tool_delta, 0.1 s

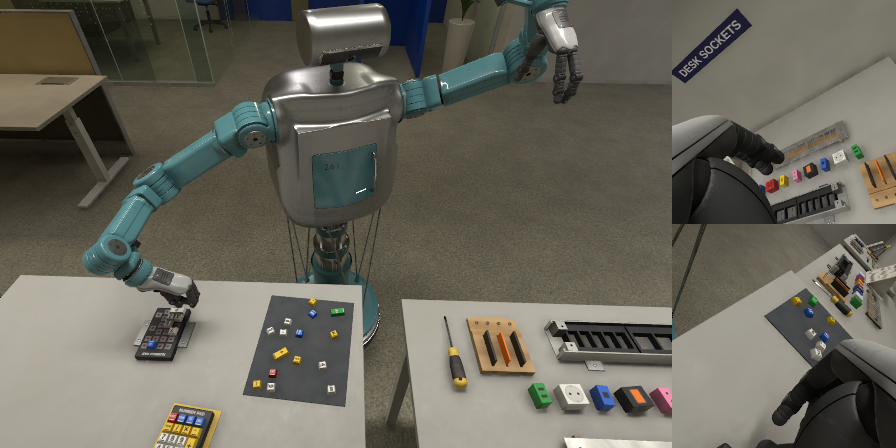R -376 753 517, -1 100 0, 100 1 -2, 6, tips 15 32 123, 16 63 124, 7 43 72. L 422 289 735, 0 100 0, -35 0 94, 96, tips 15 12 123, 21 -106 124, 4 -106 125. Base. Camera 819, 0 68 73, 100 0 0

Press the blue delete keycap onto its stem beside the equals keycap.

R490554497500500503501t500501500i500499500m500500503 L500500500 B500500500
